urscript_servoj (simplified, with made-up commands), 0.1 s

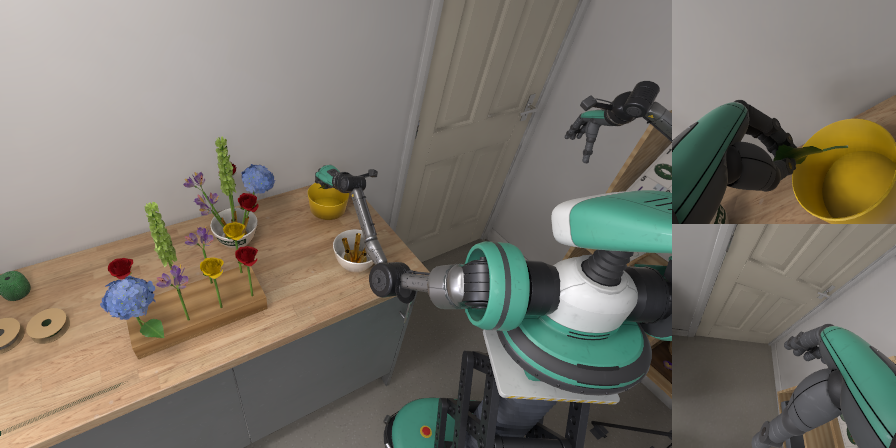R joints 123 37 -74 98 -93 103 -120, 437 -98 487, 0 0 -100, 100 0 0, 96, tips 15 -12 123, 21 106 124, 4 106 125, -13 107 122, -28 104 102. L joints 34 35 10 73 7 -53 19, 613 598 156, 34 23 -91, -74 -53 -41, 0, tips 15 -44 123, 24 -57 125, 6 -56 125, -10 -43 56, -22 -42 51. Torso joints 361. Base. Camera -568 565 1091, 72 -1 -69, 4 -100 5
right: servoj([2.1508, 0.6502, -1.2959, 1.7089, -1.6165, 1.7966, -2.0989])
right: rq_move(0)
right: set_thumb([0.015, -0.012, 0.123])
right: set_index([0.021, 0.106, 0.124])
right: set_middle([0.004, 0.106, 0.125])
right: set_ring([-0.013, 0.107, 0.122])
right: set_little([-0.028, 0.104, 0.102])
left: servoj([0.5881, 0.6159, 0.1760, 1.2743, 0.1303, -0.9289, 0.3344])
left: rq_move(255)
left: set_thumb([0.015, -0.044, 0.123])
left: set_index([0.024, -0.057, 0.125])
left: set_middle([0.006, -0.056, 0.125])
left: set_ring([-0.010, -0.043, 0.056])
left: set_little([-0.022, -0.042, 0.051])
set_torso([0.361])
set_base([0.000, 0.000, 0.0000])

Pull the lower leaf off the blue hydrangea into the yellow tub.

right: servoj([2.1511, 0.6505, -1.2951, 1.7095, -1.6151, 1.7972, -2.0981])
left: servoj([0.7327, 0.5684, 0.0968, 1.0693, 0.0557, -0.8852, 0.3553])
left: set_thumb([0.014, -0.054, 0.119])
left: set_index([0.023, -0.052, 0.123])
left: set_middle([0.006, -0.050, 0.122])
left: set_ring([-0.011, -0.042, 0.056])
set_base([0.000, 0.000, -0.0002])
